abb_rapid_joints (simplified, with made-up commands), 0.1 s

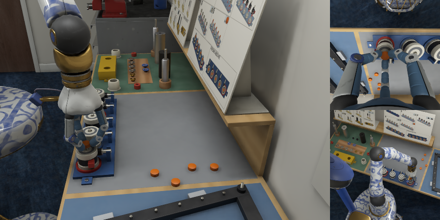R joints -27 29 -59 128 -143 -43 62, 380 -143 80, -1 -1 -100, 49 87 -1, 17, tips 0 -17 146, 15 8 146, -14 8 146. Torso joints 503. Base. Camera 490 -719 479, 12 86 -49, 99 -13 1
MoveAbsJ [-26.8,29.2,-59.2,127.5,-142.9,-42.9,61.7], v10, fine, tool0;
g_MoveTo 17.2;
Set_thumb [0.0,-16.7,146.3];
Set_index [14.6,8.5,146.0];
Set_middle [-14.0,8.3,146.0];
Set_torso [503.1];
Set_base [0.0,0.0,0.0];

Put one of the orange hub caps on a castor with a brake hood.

MoveAbsJ [-25.9,29.9,-58.1,127.8,-141.7,-42.1,60.7], v50, fine, tool0;
g_MoveTo 2.3;
Set_thumb [0.0,-13.0,144.9];
Set_index [10.2,5.9,143.6];
Set_middle [-9.8,5.9,143.6];
